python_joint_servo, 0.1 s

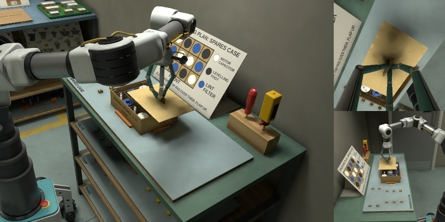R joints 118 47 -111 91 -75 87 31, 563 -213 129, 0 -1 -100, -99 -16 0, 1, tips 0 -10 199, 3 3 199, -4 4 198. Torso joints 297. Base. Camera 111 -1102 764, 39 72 -57, 90 -44 7
arm.servo_j([2.056, 0.819, -1.936, 1.582, -1.312, 1.513, 0.548])
arm.gripper.move(0.001)
arm.move_thumb(0.000, -0.010, 0.199)
arm.move_index(0.003, 0.003, 0.199)
arm.move_middle(-0.004, 0.004, 0.198)
torso.move(0.297)
base.move(0.000, 0.000, 0.000)

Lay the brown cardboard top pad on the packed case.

arm.servo_j([2.068, 0.767, -1.933, 1.688, -1.287, 1.482, 0.696])
arm.gripper.move(0.023)
arm.move_thumb(0.000, 0.010, 0.191)
arm.move_index(-0.020, -0.012, 0.186)
arm.move_middle(0.019, -0.010, 0.186)
